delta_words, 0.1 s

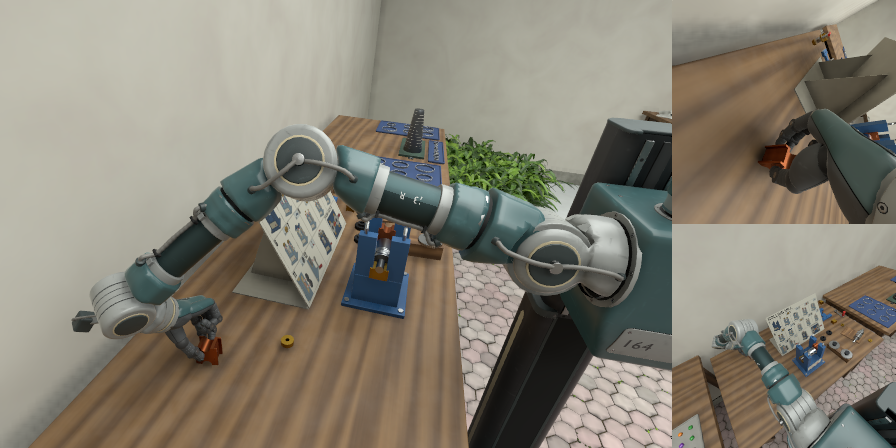R -209 567 504, 36 93 -2, 5 0 100, 26, tips 15 25 125, 23 67 125, 6 67 126, -10 40 66, -22 39 60. Base. Camera 1362, 4 49 87, 100 -8 0

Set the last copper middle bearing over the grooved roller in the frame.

R right 0 close 17t502520493i499491497m499490495r500500497l501500497 B500500500
